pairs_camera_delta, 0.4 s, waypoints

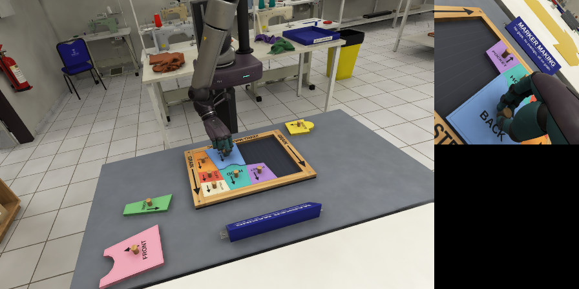R 30 25 897, 13 84 52, 50 39 -77, 6, tips 15 36 124, 24 56 125, 6 58 125, -10 42 57, -22 42 51. Base. Camera 1431, -12 -80 -59

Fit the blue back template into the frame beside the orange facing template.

position x=-1 y=+4 z=+2 rotation rx=-1.0 ry=+0.3 rz=-0.2 grip=-6 thumb thumb_x=+0 thumb_y=+4 thumb_z=-1 index index_x=-1 index_y=-1 index_z=+0 middle middle_x=+0 middle_y=-3 middle_z=-1 ring ring_x=+1 ring_y=+0 ring_z=+1 little little_x=+1 little_y=+0 little_z=+1 | base forward=+0 left=+0 turn_left=+0.0
